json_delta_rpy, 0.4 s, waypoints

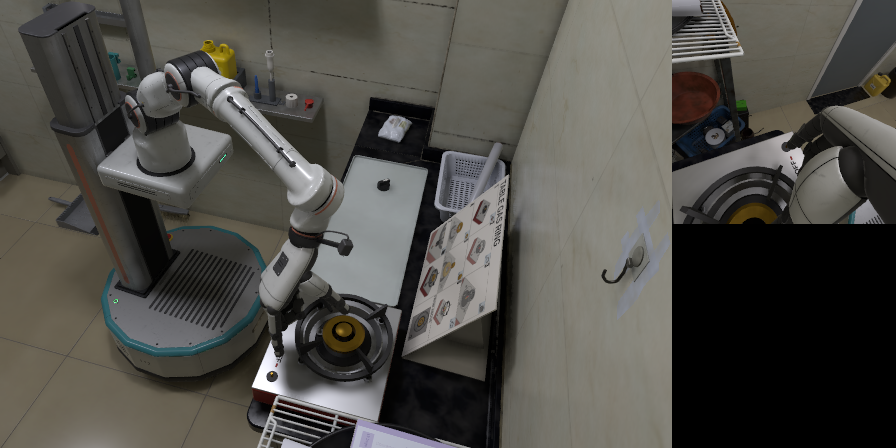R 701 -448 177, 39 1 -92, -63 -73 -27, 94, tips 21 -12 176, 21 145 177, 9 62 105, -14 57 94, -30 55 84. Camera 913 -974 1060, -21 67 -71, 94 33 3

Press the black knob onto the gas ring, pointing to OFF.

{"arm": {"position": {"x": -4.4, "y": 72.6, "z": 0.0}, "rotation": {"roll": 0.4, "pitch": -0.4, "yaw": 0.0}, "grip": 0.47, "thumb": {"thumb_x": 0.1, "thumb_y": 21.0, "thumb_z": 0.6}, "index": {"index_x": 0.0, "index_y": -22.4, "index_z": 0.6}, "middle": {"middle_x": -0.1, "middle_y": -0.2, "middle_z": 0.4}, "ring": {"ring_x": -0.1, "ring_y": 0.9, "ring_z": -0.9}, "little": {"little_x": 0.4, "little_y": -0.1, "little_z": 0.1}}}
